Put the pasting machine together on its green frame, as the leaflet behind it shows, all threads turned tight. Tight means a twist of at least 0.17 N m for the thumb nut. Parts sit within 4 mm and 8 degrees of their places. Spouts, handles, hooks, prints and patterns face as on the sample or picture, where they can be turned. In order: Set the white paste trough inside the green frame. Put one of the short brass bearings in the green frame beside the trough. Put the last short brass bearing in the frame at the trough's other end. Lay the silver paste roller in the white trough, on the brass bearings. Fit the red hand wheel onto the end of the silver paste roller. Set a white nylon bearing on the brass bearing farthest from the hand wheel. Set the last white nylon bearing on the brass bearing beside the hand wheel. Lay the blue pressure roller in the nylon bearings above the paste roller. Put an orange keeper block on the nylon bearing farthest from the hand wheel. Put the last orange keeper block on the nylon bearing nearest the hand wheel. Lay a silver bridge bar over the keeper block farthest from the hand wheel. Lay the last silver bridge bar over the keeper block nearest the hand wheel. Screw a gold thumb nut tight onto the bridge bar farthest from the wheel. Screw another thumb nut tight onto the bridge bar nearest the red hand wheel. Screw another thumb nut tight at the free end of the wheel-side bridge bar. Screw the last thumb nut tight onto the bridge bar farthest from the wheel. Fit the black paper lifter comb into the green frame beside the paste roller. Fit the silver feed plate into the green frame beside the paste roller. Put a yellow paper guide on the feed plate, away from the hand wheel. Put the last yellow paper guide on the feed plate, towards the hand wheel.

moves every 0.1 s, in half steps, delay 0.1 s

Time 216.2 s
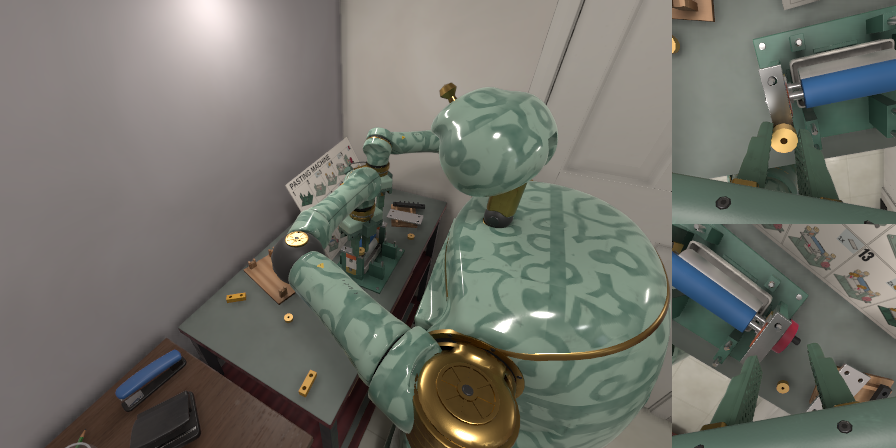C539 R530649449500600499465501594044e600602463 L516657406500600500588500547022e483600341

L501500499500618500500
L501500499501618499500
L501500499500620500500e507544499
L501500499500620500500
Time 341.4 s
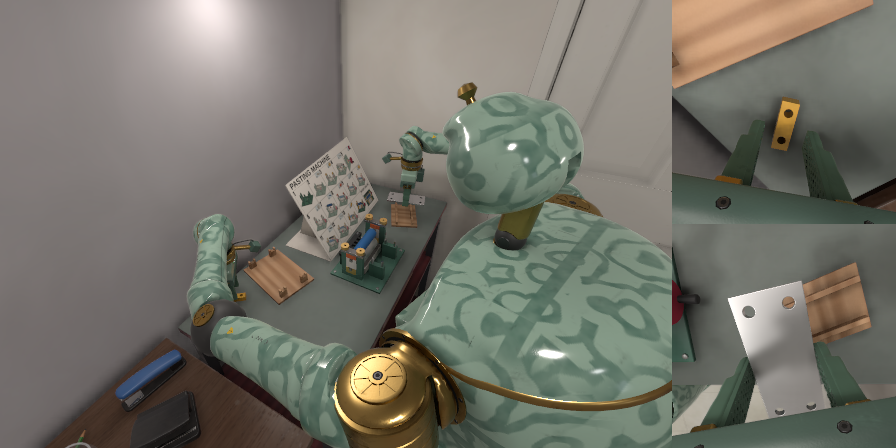C539 R559657472499600500526500596054e622599435 L426677391499600500517500401037e450620322

R472478439500462500500
R474482440500460500500
R475486444497462500500
R474490446497462500500
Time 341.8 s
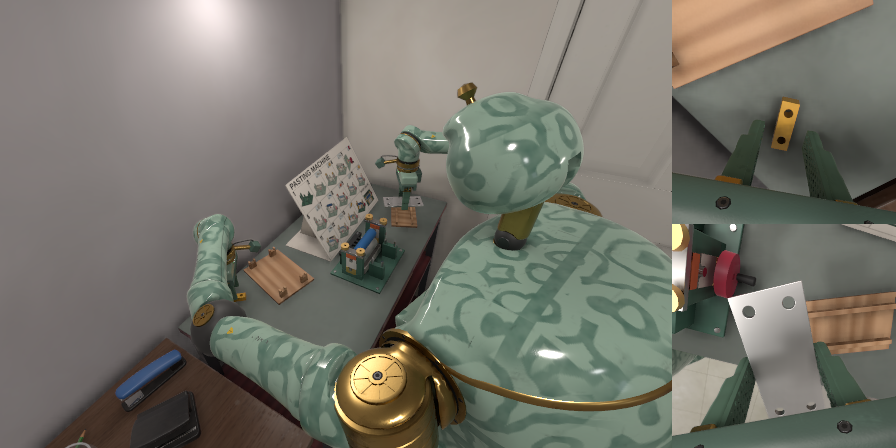C539 R554653459500600500498500600054e622597435 L426677391499600500517500401037e450620322

R476490447500462500500
R477490446500462500500
R479492447500462500500
R477492448500460500500
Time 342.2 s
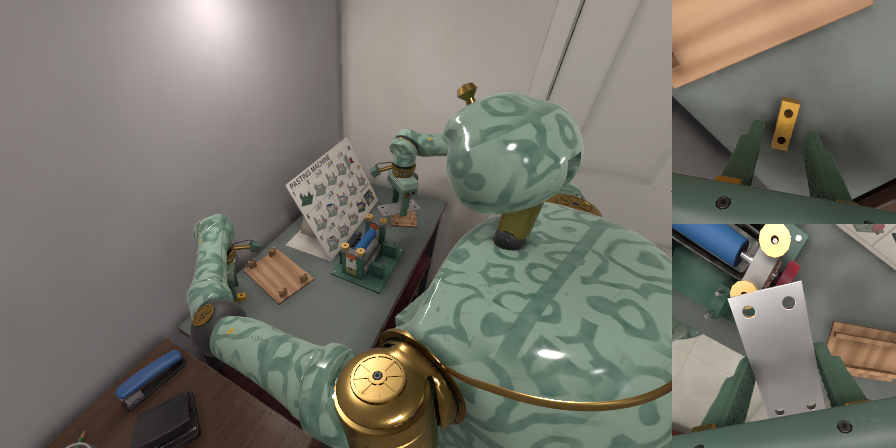C539 R548651448500600500469500595054e620595436 L426677391499600500517500401037e450620322

R476492447500460500500
R476490447497462500500
R477492446497462500500
R475494442500462500500
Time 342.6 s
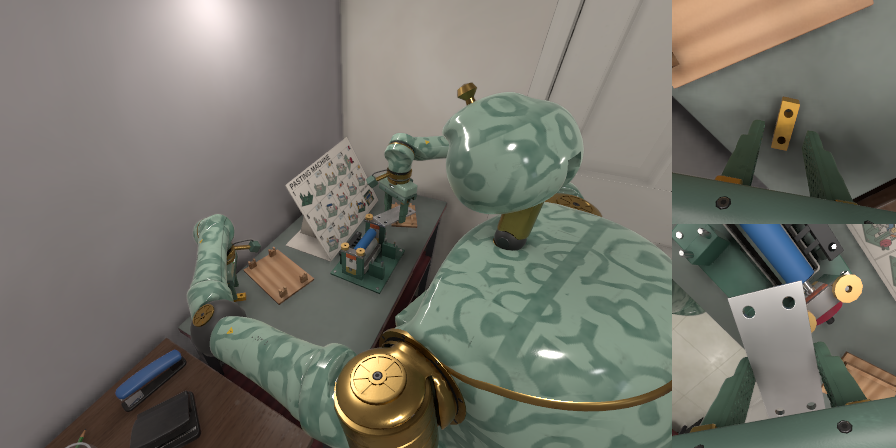C539 R543649437500600499443501582054e616594436 L426677391499600500517500401037e450620322

R474496440500462500500
R472500439500462500500
R474512440500466500500
R476528447500470500500
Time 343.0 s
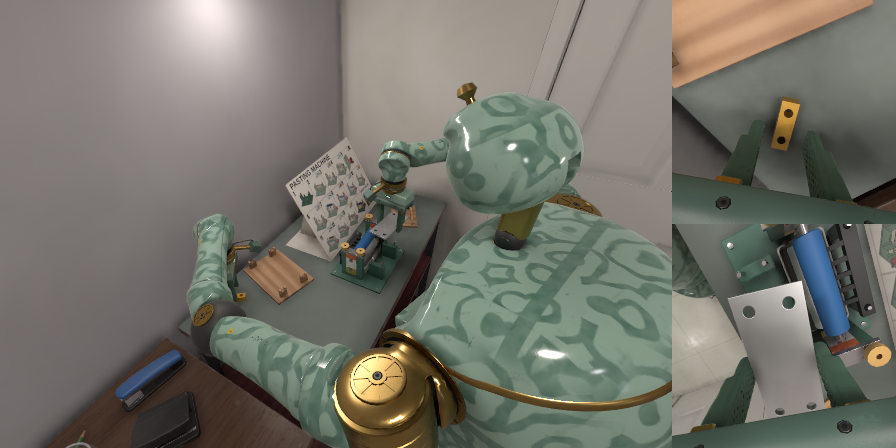C539 R537650424500600500422501562054e609593437 L426677391499600500517500401037e450620322

R486546466499478502500
R494556485499486502500
R499552494
R500538497500498500500
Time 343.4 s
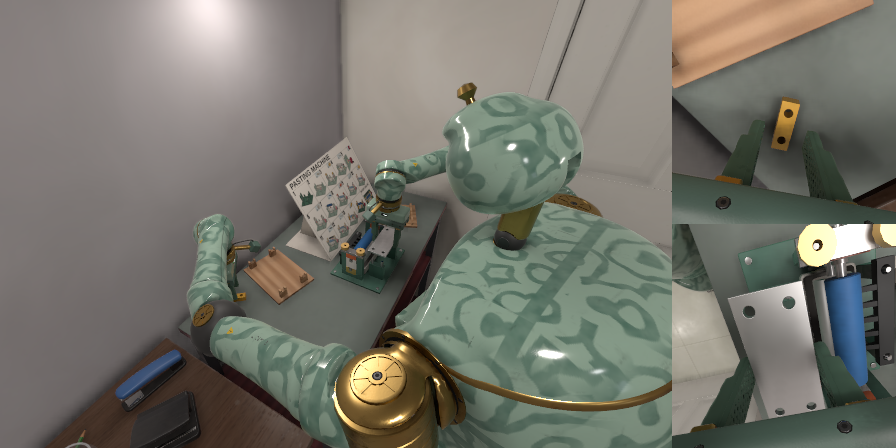C539 R535660418500600499414501550054e604597437 L426677391499600500517500401037e450620322

R501520498
hold
hold
hold
R500502500
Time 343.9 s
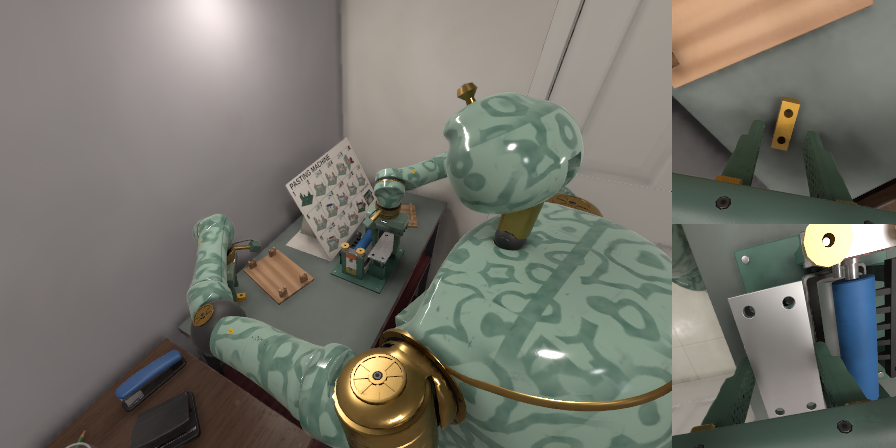C539 R535664418500600499413501550054e603600437 L426677391499600500517500401037e449620322

R500508500
R500514500
R501518498
R501520498
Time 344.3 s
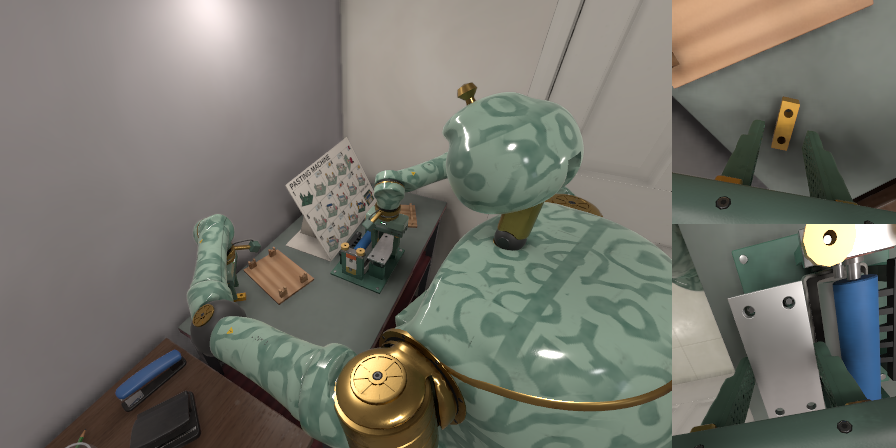C539 R535666418500600499413501550054e603601437 L426677391499600500517500401037e449620322

R501520498
R500516500
R500510500
R501504498
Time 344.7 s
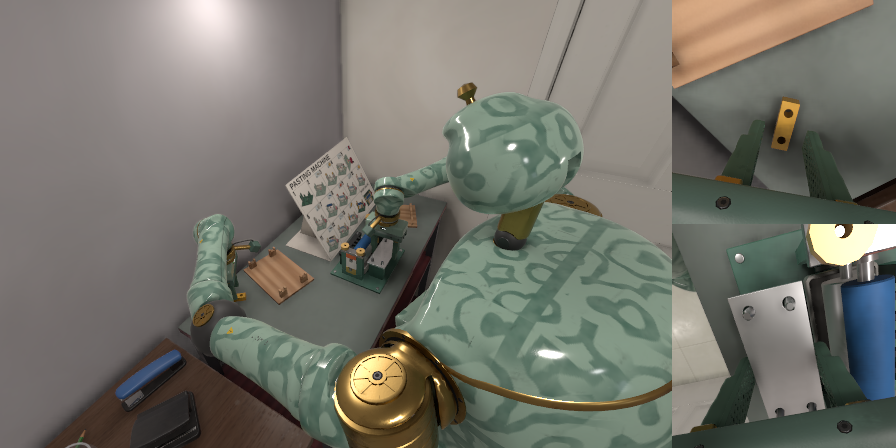C539 R534670418500600499414501550054e603604437 L426677391499600500517500401037e449620322

hold
hold
hold
R500500500500500500510 L501516498
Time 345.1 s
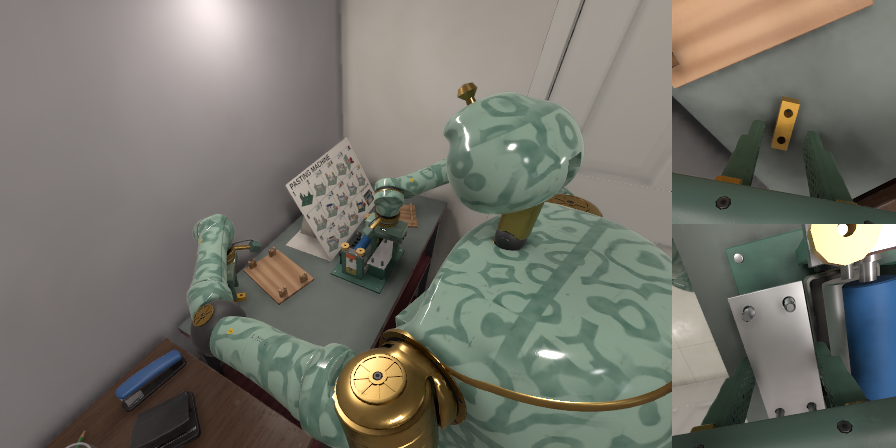C539 R535671418500600499414501550054e603604437 L426677391499600500517500401037e450620322

R501498498500500500508 L501530498
R503480500 L501532498
R506458499 L500524500500500500472
R524440499500498500500 L501512498
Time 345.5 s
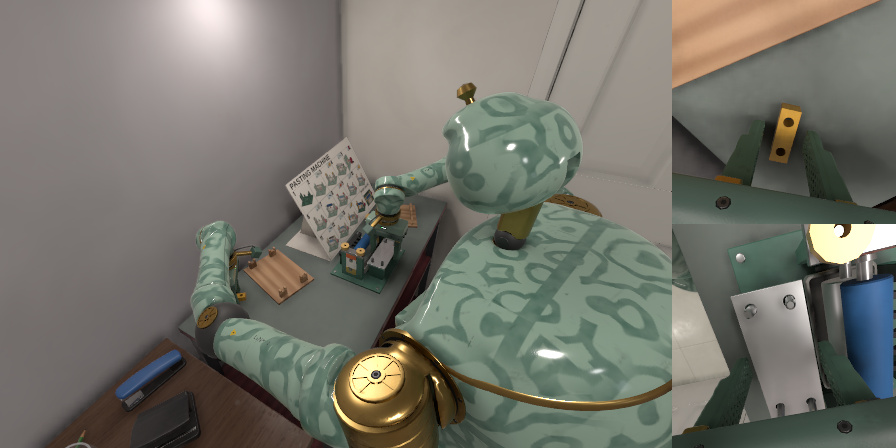C539 R535668418500600499413501550062e603603437 L426683390499600500517500401037e451622322

R545432498500496500475 L503498500
R567432500500496500500 L501476498
R581440498500496500500 L500450500
R589446497501494498500 L501420498
